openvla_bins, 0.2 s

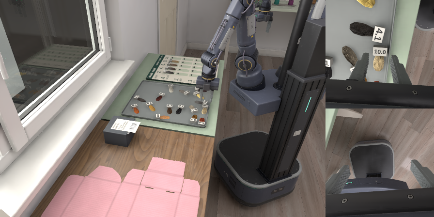R 629 -498 1702, 0 82 57, 94 -20 29, 110. L 227 -50 1381, 1 82 57, 96 15 -22, 38. Base. Camera 815, 0 -82 -58

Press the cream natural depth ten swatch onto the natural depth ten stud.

128 128 128 128 128 128 255 128 130 129 129 128 128 89 128 128 128
